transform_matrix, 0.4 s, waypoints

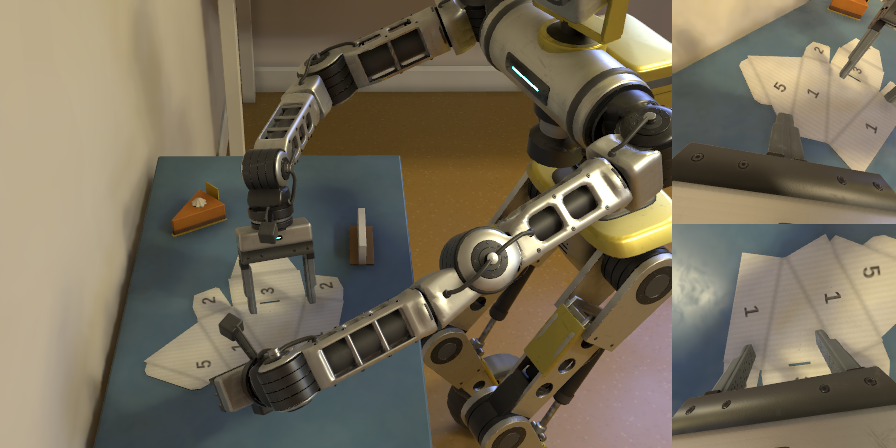R 521 20 791, 6 42 -91, 99 -14 0, 82. L 640 151 799, 13 -73 -67, -99 -17 -1, 0. Base. Camera 870 1052 1835, -30 -71 -63, -92 39 0
right matrix: 0.131 0.990 0.061 0.521 0.896 -0.144 0.419 0.020 0.423 0.000 -0.906 0.791; gripper: 0.082
left matrix: 0.106 -0.986 0.130 0.640 -0.663 -0.168 -0.730 0.151 0.741 -0.009 -0.671 0.799; gripper: 0.000
base: 0.000 0.000 0.000

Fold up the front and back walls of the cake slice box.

right matrix: 0.149 0.986 0.070 0.525 0.893 -0.165 0.418 0.016 0.424 0.000 -0.906 0.790
left matrix: 0.108 -0.985 0.131 0.641 -0.664 -0.170 -0.729 0.151 0.740 -0.008 -0.672 0.799
